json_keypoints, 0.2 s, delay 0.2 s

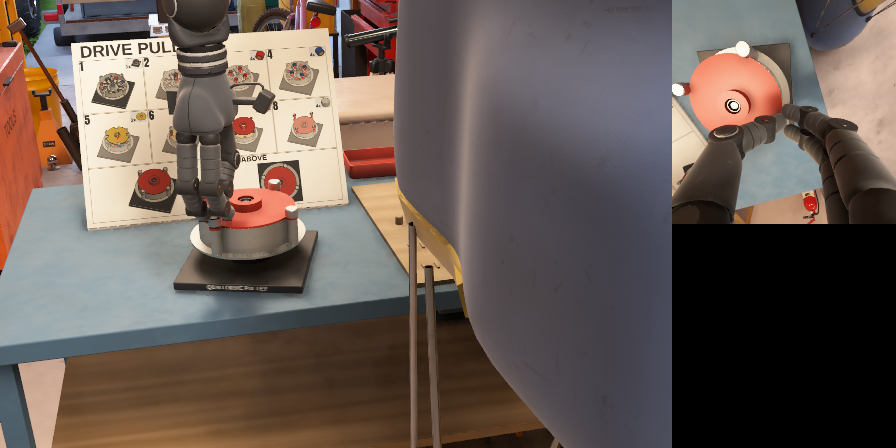R 541 277 121, 0 -1 -100, -85 52 -1, 0, tips 0 -8 175, 15 5 175, -15 11 178. Camera -428 410 534, 87 -26 -42, -30 -95 -2
{"arm": {"points": [540.7, 277.8, 241.1, 549.8, 271.4, 121.2, 532.7, 281.7, 121.0], "thumb": [0.0, -8.0, 174.9], "index": [15.2, 5.5, 175.5], "middle": [-15.2, 10.6, 177.8]}}

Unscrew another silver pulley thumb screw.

{"arm": {"points": [544.4, 277.0, 240.4, 554.1, 278.7, 120.4, 534.8, 273.2, 120.4], "thumb": [0.0, 1.4, 170.4], "index": [15.2, 0.8, 173.9], "middle": [-15.2, 0.0, 173.3]}}
